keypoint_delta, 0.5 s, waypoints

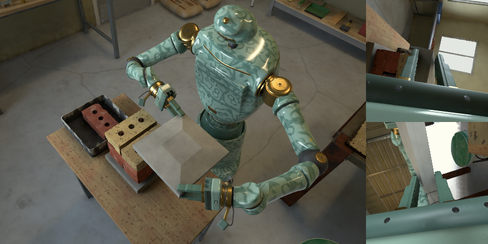R 55 749 624, 65 22 -73, -16 97 16, 29. L 64 752 322, -97 21 15, -18 -97 15, 30. Base. Camera 1762, 7 78 62, 100 -9 0

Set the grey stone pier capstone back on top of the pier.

R349507606493533503501478495 L351505608502513502499495504 B500500500
